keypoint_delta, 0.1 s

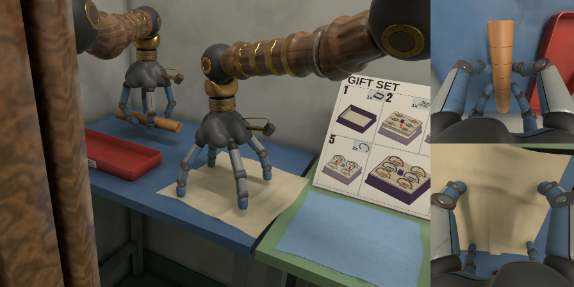R 52 441 750, 12 99 -7, -95 9 -31, 195, tips 0 -106 179, 105 0 179, 0 111 177, -122 0 174. L -180 397 1022, 0 100 0, 30 0 -96, 56, tips 0 39 178, 38 -4 178, 3 -37 178, -38 3 178. Base. Camera 466, 2 41 91, 100 -6 0

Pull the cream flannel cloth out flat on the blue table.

R491500508495499500511502505t500501500i500500500m500491503r518499506 L500499500496501514505501486t500494497i490504496m497509496r509496496 B500500500
